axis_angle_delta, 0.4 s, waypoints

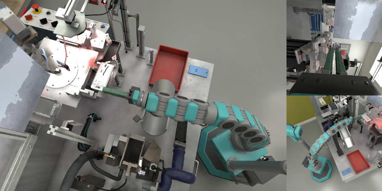R 565 644 436, 69 72 -1, 2 0 100, 7. Camera 255 642 1215, 27 -15 -95, -48 -88 0

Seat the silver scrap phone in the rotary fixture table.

position: 2.8 3.4 -0.6; rotation: 0.28 -0.81 0.52 1.6; gripper: 0.0
